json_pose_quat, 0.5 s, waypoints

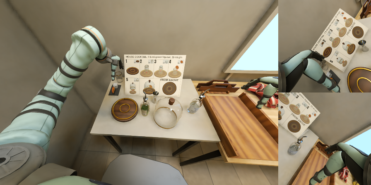R 444 -362 273, 0 0 -100, 100 0 0, 81, tips 13 -10 103, 18 89 104, 3 90 105. L 478 214 282, 1 2 -100, -100 9 -1, 81, tips 13 10 103, 18 -89 104, 3 -90 105. Base. Head 13 43. Camera 119 17 565, 65 16 -74, 22 -98 -2
{"right": {"position": [0.444, -0.362, 0.273], "rotation": [0.001, -0.707, -0.707, -0.001], "gripper": 0.081, "thumb": [0.013, -0.010, 0.103], "index": [0.018, 0.089, 0.104], "middle": [0.003, 0.090, 0.105]}, "left": {"position": [0.478, 0.214, 0.282], "rotation": [0.012, -0.674, 0.739, 0.006], "gripper": 0.081, "thumb": [0.013, 0.010, 0.103], "index": [0.018, -0.089, 0.104], "middle": [0.003, -0.090, 0.105]}, "base": [0.000, 0.000, 0.000], "head": [0.218, 0.751]}

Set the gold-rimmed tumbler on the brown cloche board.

{"right": {"position": [0.445, -0.362, 0.273], "rotation": [0.000, -0.707, -0.707, -0.001]}, "left": {"position": [0.606, 0.303, 0.204], "rotation": [-0.057, -0.790, 0.604, -0.091], "thumb": [0.013, 0.007, 0.104], "index": [0.018, -0.087, 0.105], "middle": [0.003, -0.088, 0.105]}, "head": [0.217, 0.750]}
